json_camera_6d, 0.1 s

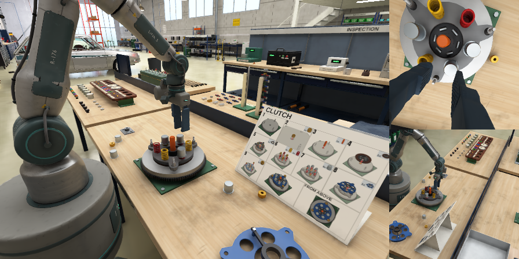R -67 -16 847, 2 91 42, -60 -33 73, 40. Base. Camera 494, -1 -91 -42
{"arm": {"position": [-0.067, -0.016, 0.847], "rotation": [-0.799, 0.266, -0.539, -0.601, -0.330, 0.728], "gripper": 0.040}, "base": [0.000, 0.000, 0.000]}

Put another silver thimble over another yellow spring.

{"arm": {"position": [-0.039, -0.023, 0.806], "rotation": [-0.799, 0.258, -0.543, -0.601, -0.332, 0.727], "gripper": 0.045}, "base": [0.000, 0.000, 0.000]}
